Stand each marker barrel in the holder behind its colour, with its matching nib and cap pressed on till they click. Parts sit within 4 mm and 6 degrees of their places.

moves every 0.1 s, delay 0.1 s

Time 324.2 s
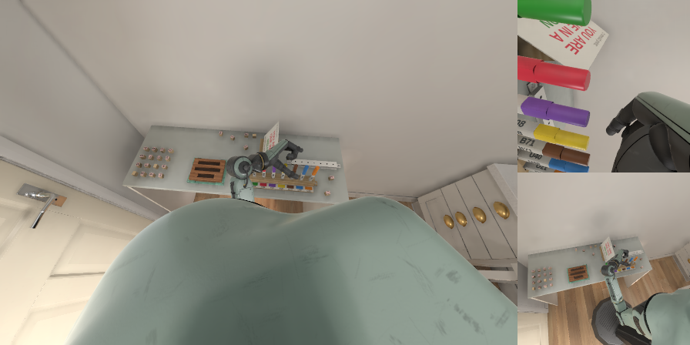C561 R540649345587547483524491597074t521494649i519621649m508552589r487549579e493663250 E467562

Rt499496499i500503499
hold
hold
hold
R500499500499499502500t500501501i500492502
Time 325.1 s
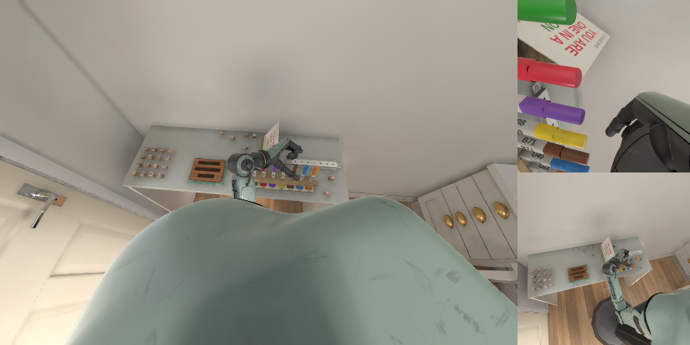C561 R540649345583553483523495597071t519492649i519613650m508552589r487549579e493663253 E467562

R502496499496498513500t500510500i500490500
R502496499496496513500t500510500i500490500
R502495499496495513500t500510500i500490500
R502495499497495513500t500511500i500490500
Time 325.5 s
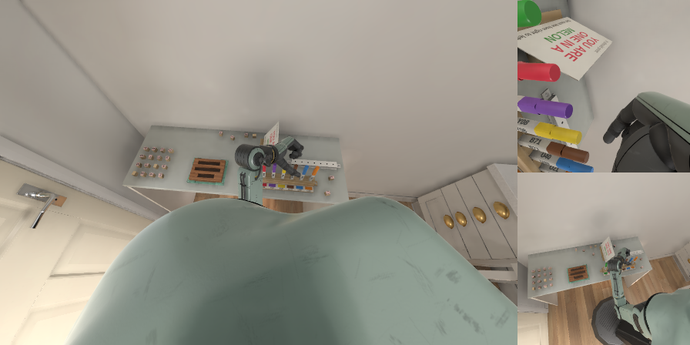C561 R540648345573565482519505598052t519505649i519600650m508552589r487549579e494662261 E467562

R502496499498494513500t500510500i500489500
R502496498499493513500t500510500i501489500
R502495498499492512500t500510500i501489500
R502495497500491511500t500510500i500495500
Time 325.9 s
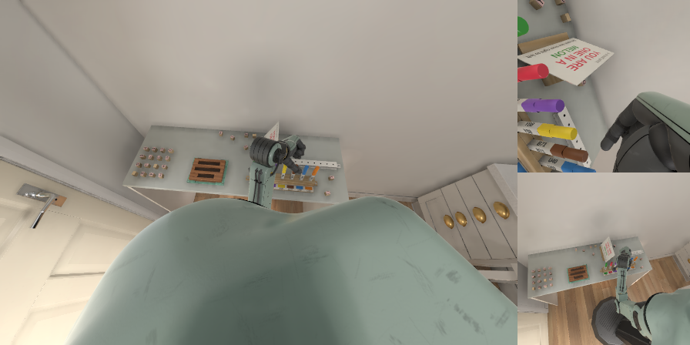C561 R540647344561578486508511599032t519518649i520586650m508552589r487549579e497661268 E467562

R502496497501490511500t500510500i500495500
R502496497502489510500i500499500
R502496497502489509500t500505499i501491499m500500499r500500499
R502497496503488508500t500501500i500499500m499500500r500500501
